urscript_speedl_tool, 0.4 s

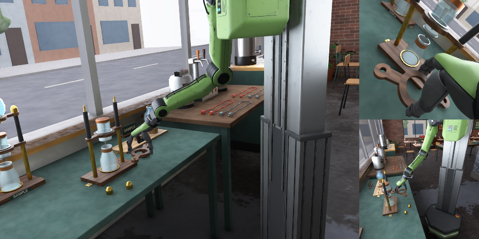R -208 501 1267, 0 100 0, -96 0 30, 82, tips 15 -1 124, 24 97 125, 6 97 125, -10 43 56. Base. Camera 595, -2 28 96, 100 7 0

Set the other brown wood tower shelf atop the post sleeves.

speedl(in_tool([0.025, 0.030, -0.199, 0.01, 0.00, 0.24]), a=5)
rq_move(76)
set_thumb([0.000, 0.000, 0.000])
set_index([0.000, 0.000, 0.000])
set_middle([0.000, 0.000, 0.000])
set_ring([0.000, 0.000, 0.000])
set_base([0.000, 0.000, 0.000])
